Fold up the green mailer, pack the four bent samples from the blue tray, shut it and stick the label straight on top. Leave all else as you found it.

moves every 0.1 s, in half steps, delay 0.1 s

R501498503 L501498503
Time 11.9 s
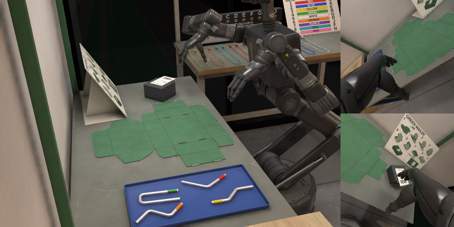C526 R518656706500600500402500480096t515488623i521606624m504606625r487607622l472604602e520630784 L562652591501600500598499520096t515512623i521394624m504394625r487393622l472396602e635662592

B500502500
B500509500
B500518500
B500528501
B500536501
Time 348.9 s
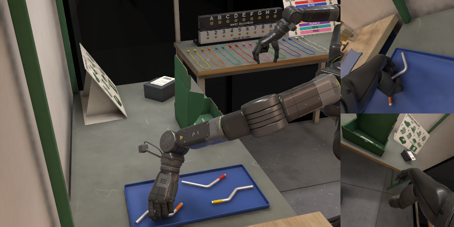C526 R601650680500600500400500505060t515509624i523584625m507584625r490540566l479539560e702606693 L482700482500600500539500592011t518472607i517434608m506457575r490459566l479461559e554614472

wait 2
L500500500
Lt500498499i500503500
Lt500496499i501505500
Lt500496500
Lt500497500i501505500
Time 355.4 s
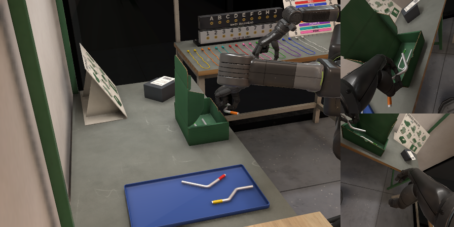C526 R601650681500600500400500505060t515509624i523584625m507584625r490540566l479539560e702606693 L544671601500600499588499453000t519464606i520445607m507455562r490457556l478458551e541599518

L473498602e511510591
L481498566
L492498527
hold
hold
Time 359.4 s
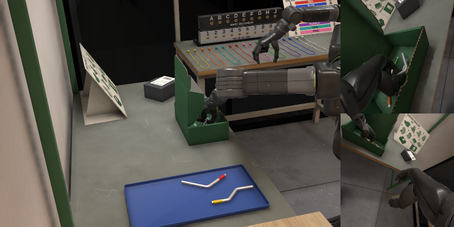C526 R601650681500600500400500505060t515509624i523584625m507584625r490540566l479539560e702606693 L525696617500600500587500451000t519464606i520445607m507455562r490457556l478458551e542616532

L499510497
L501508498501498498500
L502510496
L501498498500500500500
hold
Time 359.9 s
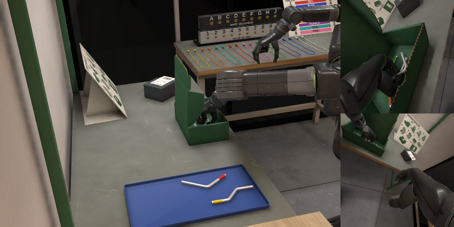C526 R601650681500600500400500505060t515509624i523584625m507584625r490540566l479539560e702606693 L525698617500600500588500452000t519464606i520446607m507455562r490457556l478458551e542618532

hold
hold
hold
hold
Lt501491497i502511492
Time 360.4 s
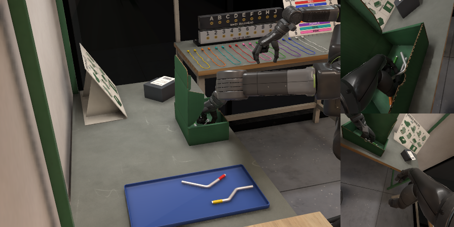C526 R601650681500600500400500505060t515509624i523584625m507584625r490540566l479539560e702606693 L525698617500600500588500452000t519464606i520446607m507455562r490457556l478458551e542618532

Lt500496499i500505497
Lt500500499i501500500
Lt500501499i501499500
Lt500502500i500498500
Lt500502501i500498500
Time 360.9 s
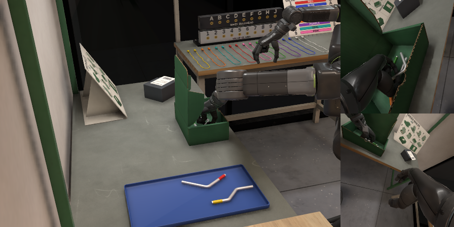C526 R601650681500600500400500505060t515509624i523584625m507584625r490540566l479539560e702606693 L525698617500600500588500452001t519466606i520444608m507455562r490457556l478458551e542618532

Lt500504500i500497500
Lt500503500
Lt500500499i500497500m500501502r500501501l500501501
Lt500498500m500501503r500501502
Lt499499500i499498500m500501505r500501504l500500503
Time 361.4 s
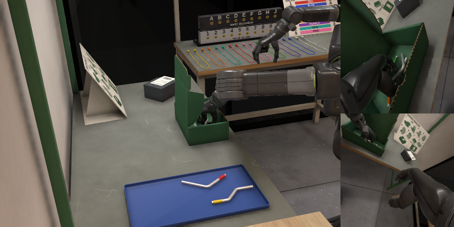C526 R601650681500600500400500505060t515509624i523584625m507584625r490540566l479539560e702606693 L525698617500600500588500452006t519469606i519440608m507455564r490458557l478459552e542618532

Lm500500506r500501503l500501503
Li499499500m500500506r500503504
Lm500500505r500501505l501503504
Lm500500504l501502503
Lr500499503l501501503
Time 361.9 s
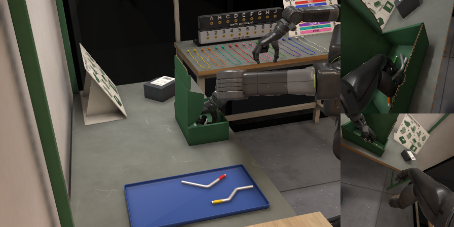C526 R601650681500600500400500505060t515509624i523584625m507584625r490540566l479539560e702606693 L525698617500600500588500452006t518468606i518438608m507456572r490460563l478461557e542618533

L501494498t499503500i499496500
L501482498r500500501
L499462497t500503500r500500501l500499501
L499428497
L505402498e497440483
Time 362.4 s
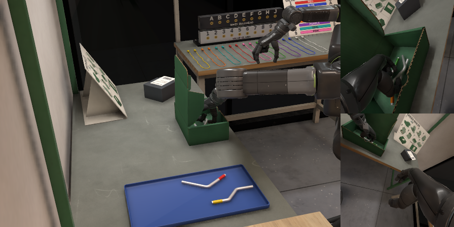C526 R601650681500600500400500505060t515509624i523584625m507584625r490540566l479539560e702606693 L525694617500600500588500452012t517472606i517434608m507456574r490460566l479461559e542616532

L520396496e500432487
L539408491
L563428483501504498500
L575450466501510498500
L569474435500522500500e499476436
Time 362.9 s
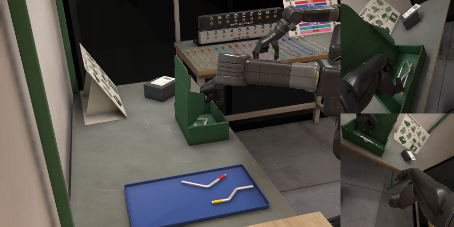C526 R601650681500600500400500505060t515509624i523584625m507584625r490540566l479539560e702606693 L534672616500600501587500450012t517472606i517434608m507456574r490460566l478461559e541603528

L553492408498532499500e499482405
L541500391498536499500e504488381
L534500388501534498500e514500374
L527500387500530500500e523500368
L523500387498528499500e535498366
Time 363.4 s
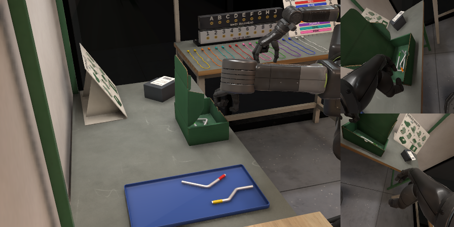C526 R601650681500600500400500505060t515509624i523584625m507584625r490540566l479539560e702606693 L546670593500600501571501430012t517472606i517434608m507456574r490460566l479461559e542599505

L517500387498530499500e550504362
L503494393499532497500e562502364
L480492400499536497500e571502374
L460490409498538499500e571500392
L450492413500540500500e569508411
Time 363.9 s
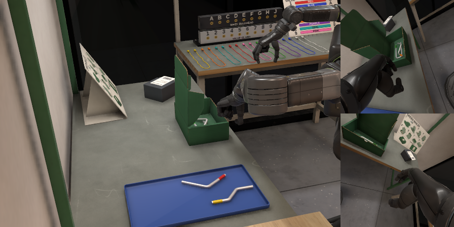C526 R601650681500600500400500505060t515509624i523584625m507584625r490540566l479539560e702606693 L546669567500600500550500413012t517472606i517434608m507456574r490460566l479461559e555600472

L447496414500540500500e563518430
Re500504500 L448498417502540501500e553534441
L449498415500542500500
L450498413500542500500
L450502413500542500500
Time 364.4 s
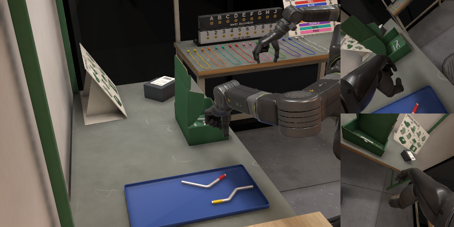C526 R601650681500600500400500505060t515509624i523584625m507584625r490540566l479539560e702606693 L534669546500600501519501402012t517472606i517434608m507456574r490460566l479461559e569605455

L451500416499542502500
L451502416499542502500
L450510418497542501500
L450524418498542499500
L450540418498540499500e470502522
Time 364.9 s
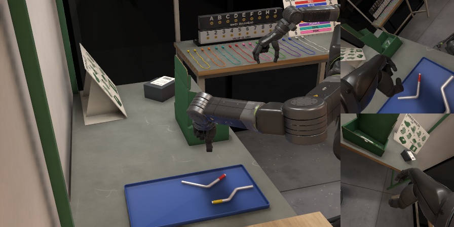C526 R601650680500600500400500505060t515509624i523584625m507584625r490540566l479539560e702606693 L522670525500600501484501401012t517472606i517434608m507456574r490460566l479461559e572608452

L458558428500534500500e469502525
L473584457499522502500
L490590484
L498562499
hold
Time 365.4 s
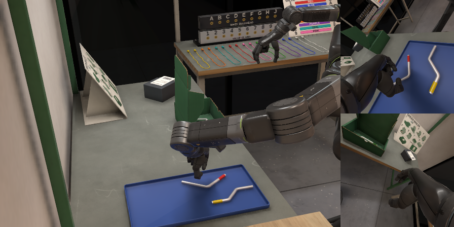C526 R601650680500600500400500505060t515509624i523584625m507584625r490540566l479539560e702606693 L515687513500600501465501406012t517472606i517434608m507456574r490460566l479461559e566611458

L501500503
L502498501
hold
hold
hold
L499498502
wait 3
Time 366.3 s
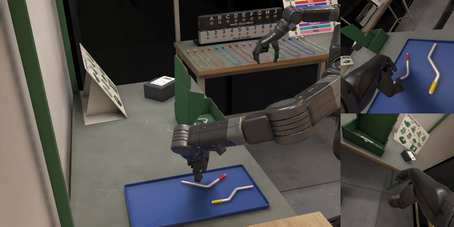C526 R601650680500600500400500505060t515509624i523584625m507584625r490540566l479539560e702606693 L515688513500600500465500406012t517472606i517434608m507456574r490460566l479461559e565612458

L502520505
L503542508498498499500
L504550506
L501540503
L500532500
L500528500
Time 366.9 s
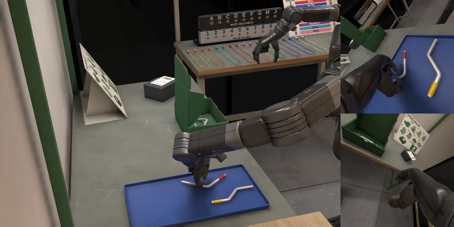C526 R601650680500600500400500505060t515509624i523584625m507584625r490540566l479539560e702606693 L516696514500600500466500406012t517472606i517434608m507456574r490460566l479461559e563614460

L500518500
hold
hold
L500500500t500497500i500503500
Lt500495500i501505500
hold
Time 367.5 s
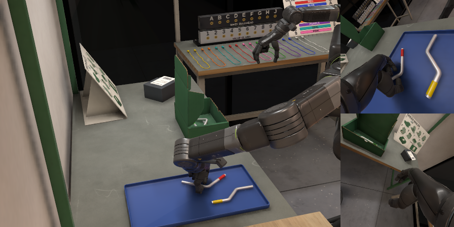C526 R601650680500600500400500505060t515509624i523584625m507584625r490540566l479539560e702606693 L516700514500600500466500406011t518471606i517435608m507456574r490460566l479461559e562616461

Li500505500
Li500504500
Lt500498500i500504500
Lt500497500i500504500
Lt500497500i500504500
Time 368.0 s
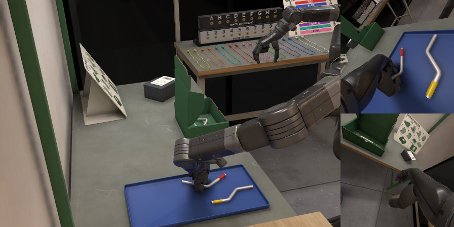C526 R601650680500600500400500505060t515509624i523584625m507584625r490540566l479539560e702606693 L516700514500600500466500406003t517466606i518442607m507456574r490460566l479461559e562616461

Lt500501500i500500501
Lt501497498i501503498m499500499r500500499l500500499
L500502500t501492495i502508495m500500497r500500497l501500497
Lt501488493i502510493
Lt501490495m500500497r500500497l501499497
Lt501489495i502511494m500500497r500500497
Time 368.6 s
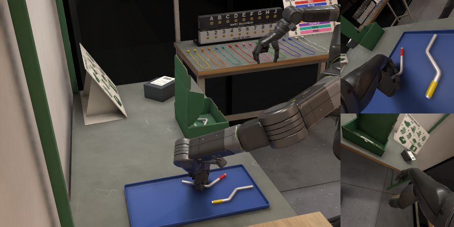C526 R601650680500600500400500505060t515509624i523584625m507584625r490540566l479539560e702606693 L516701514500600500466500406000t518464605i519445607m507456571r490460563l479461557e562616461

Lm500500497r500500497l500500498
Lm500500497r500500497l500500498
L498502499m500500497r500500497l500500498
hold
Lm500500497r500499498l500499498
hold
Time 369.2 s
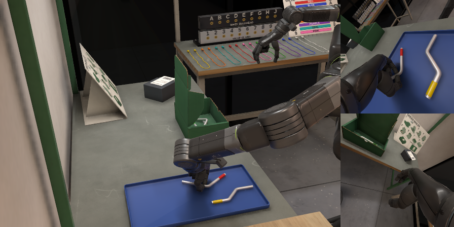C526 R601650681500600500400500505060t515509624i523584625m507584625r490540566l479539560e702606693 L516700514500600500466500406000t518464605i519445607m507456566r490460559l479460553e562616461

hold
L498490499m500499498r499499499l500499499
L498480499
L498460499502498501500
L500444500r500499499
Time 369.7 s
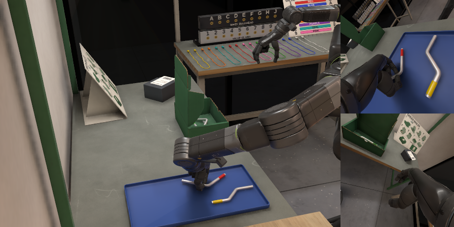C526 R601650680500600500400500505060t515509624i523584625m507584625r490540566l479539560e702606693 L516699514500600500466500406000t518464605i519445607m507455563r490459557l478458551e563615460

L500424500
L500412500
L504410506500496500500
L507420514500490500500
L513440528498478499500
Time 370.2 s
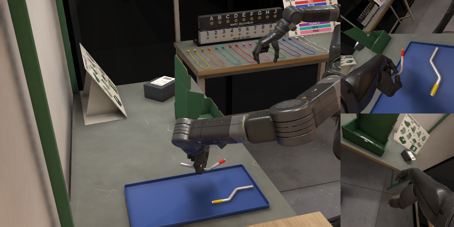C526 R601650680500600500400500505060t515509624i523584625m507584625r490540566l479539560e702606693 L516681514500600501467500405000t518463605i519445608m507455562r490458556l478458551e567611456

L521456540498466499500
Re498500499 L527466547500460500500e527490479
L528468550502460501500
L526478549503460499500
L526488549501460498500
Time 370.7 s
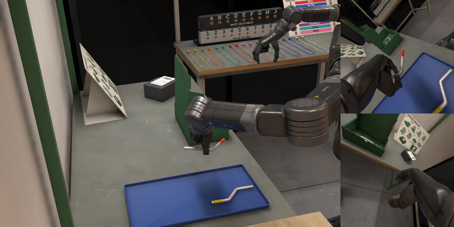C526 R601650680500600500400500505060t515509624i523584625m507584625r490540566l479539560e702606693 L521670523499600500493500400000t518463605i519445608m507455562r490458556l478458551e573609451

L524496548501460498500
L526498549500460500500
L526498549500460500500
L526498549502460501500t501490496i502511492r500499500
L525498551503460499500
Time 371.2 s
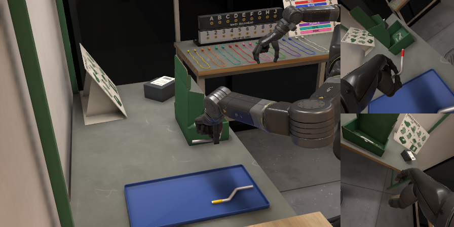C526 R601650680500600500400500505060t515509624i523584625m507584625r490540566l479539560e702606693 L527669535500600499527499404000t518463605i519445608m507455562r490458556l478458551e575609450

L525500551501458498500
L522500552501458498500
L520500553500460500500e461484533
L517498554500460500500e453482540
L515498553500458500500e447480553
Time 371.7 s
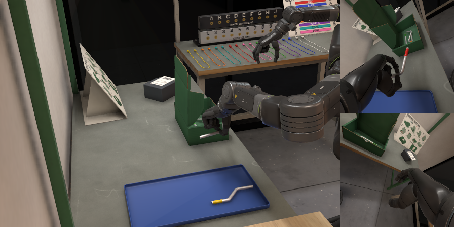C526 R601650680500600500400500505060t515509624i523584625m507584625r490540566l479539560e702606693 L533669548500600500557500418000t517463606i522445608m507455562r490457556l478458551e570607454

L515500553500458500500e444482560
L516500551502458501500t503490495i499512492
L521498551502460501500
L526500549501458498500
L531504547501458498500
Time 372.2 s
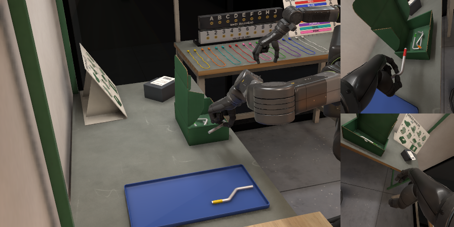C526 R601650681500600500400500505060t515509624i523584625m507584625r490540566l479539560e702607693 L537669561500600500582500442000t518463606i520445608m507455562r490457556l478458551e556603469

L536508545500460500500
L539508544500460500500
L538506546500462500500
L515504568500474500500e467496615
L491500593e475494612
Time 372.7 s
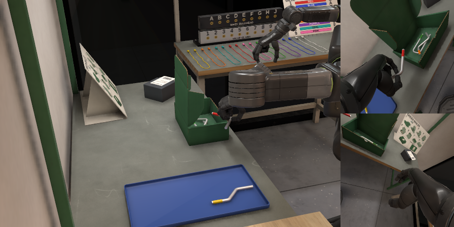C526 R601650681500600500400500505060t515509624i523584625m507584625r490540566l479539560e702607693 L546670572500600500596500473000t518463606i520445608m507455562r490457556l478458551e544603493

L474498609e484496612
L471500612e491506606
L471500612e498506605
L472496610e504506601
L472494610e510502597
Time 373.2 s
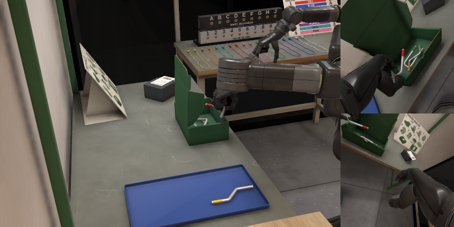C526 R601650681500600500400500505060t515509624i523584625m507584625r490540566l479539560e702606693 L542671598500600499598500478000t518463606i520445608m507455562r490457556l478458551e541603520

L475498603
L483498567
L492500527
hold
Lt502491496
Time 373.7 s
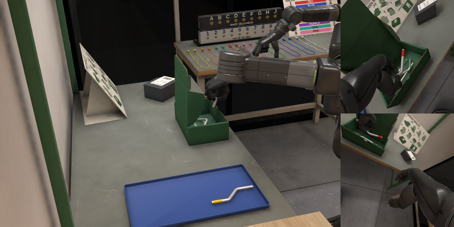C526 R601650681500600500400500505060t515509624i523584625m507584625r490540566l479539560e702605693 L537671618500600499598499478000t518463606i520445608m507455562r490457556l478458551e543604537

hold
hold
hold
L502498496
hold
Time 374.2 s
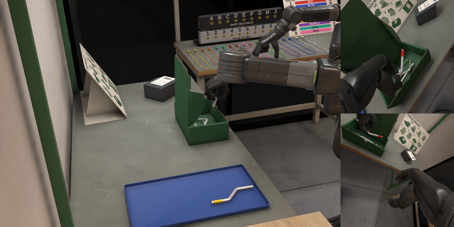C526 R601650681500600500400500505060t515509624i523584625m507584625r490540566l479539560e702605693 L537671618500600500597500478000t519463606i520445608m507455562r490457556l478458551e543604537

hold
hold
hold
Re500512500 L463512490
L426526484
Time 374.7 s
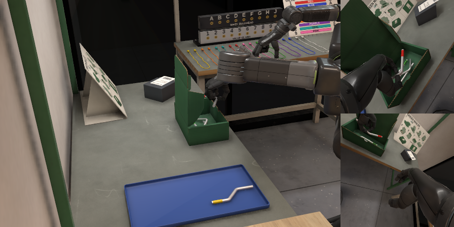C526 R601650681500600500400500505060t515509624i523584625m507584625r490540566l479539560e702605693 L537671617500600500597500478000t519464606i520445608m507455562r490457556l478458551e543604536

L409546478500498500500
L422554482
L453574487
L481582493e501544507
L501576498e503540512
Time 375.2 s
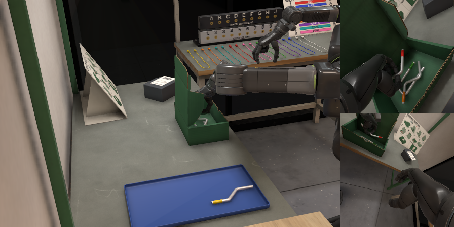C526 R601650681500600500400500505060t515509624i523584625m507584625r490540566l479539560e702607693 L520684614500600500598500478000t519464606i520445608m507455562r490457556l478458551e541612532

L503560499e504532511
L501536498
hold
hold
hold
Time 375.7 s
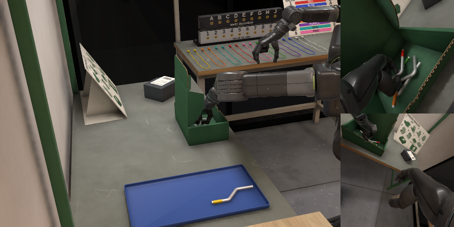C526 R601650681500600500400500505060t515509624i523584625m507584625r490540566l479539560e702607693 L520695614500600500598500478000t519464606i520445608m507455562r490457556l478458551e542619534

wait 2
L501500498
L501504498
L501508498
L501510498
L501510498
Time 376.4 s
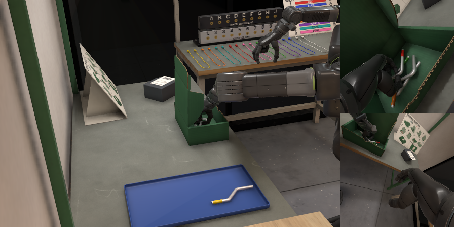C526 R601650681500600500400500505060t515509624i523584625m507584625r490540566l479539560e702607693 L520696614500600500598500478000t519464606i520445608m507455562r490457556l478458551e542620534

L501510498
L501510498
L501498498
hold
Lt502491497i502512491
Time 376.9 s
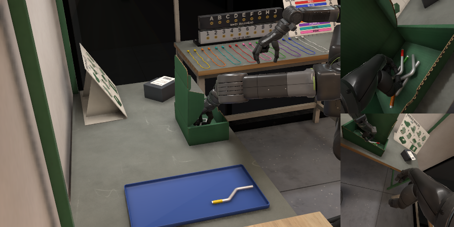C526 R601650681500600500400500505060t515509624i523584625m507584625r490540566l479539560e702607693 L520697614500600500598500478000t519464606i520445608m507455562r490457556l478458551e542621534

hold
hold
hold
Lt501494498i502508495
Lt500499500i500502499
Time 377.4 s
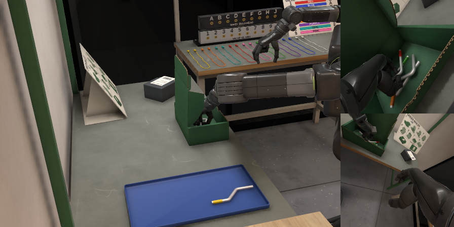C526 R601650681500600500400500505060t515509624i523584625m507584625r490540566l479539560e702607693 L520697614500600500598500478000t519464606i519445607m507455562r490457556l478458551e542621534

Lt500501500i500499500
Lt500502500
L502500496t500503501i500498500
Lt500503500i500498499
Lt500504501i499497499
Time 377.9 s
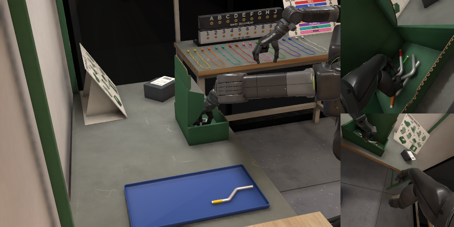C526 R601650681500600500400500505060t515509624i523584625m507584625r490540566l479539560e702607693 L520697614500600500598500478002t519466606i519443608m507455562r490457556l478458551e542621534

Lt500504502
Lt500504500
Lt500503500
hold
hold
